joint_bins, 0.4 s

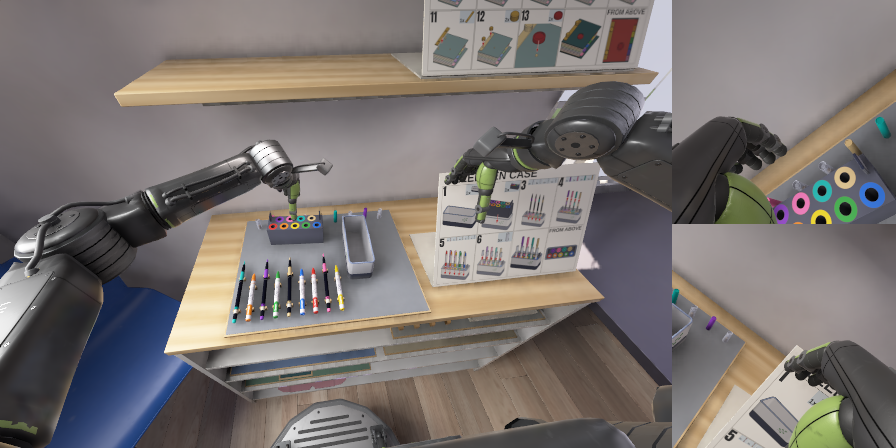R joints 96 78 -76 122 75 -79 45, 443 -320 275, 1 0 -100, 100 1 1, 96, tips 15 -12 123, 21 106 124, 4 106 125, -13 107 122, -28 104 102. L joints 82 19 -82 79 49 -73 61, 615 37 149, 0 0 -100, -100 6 0, 82, tips 15 1 124, 21 -95 125, 4 -95 125, -12 -96 122, -28 -95 107. Torso joints 395. Base. Camera 102 -12 585, 69 -9 -72, -13 -99 0

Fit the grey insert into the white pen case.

128 128 128 128 128 128 128 255 128 128 128 128 128 128 128 128 128 128 128 128 128 128 128 113 129 124 127 115 140 132 217 128 128 128 128 128 128 128 128 128 128 128 128 128 128 128 128 128 128 128
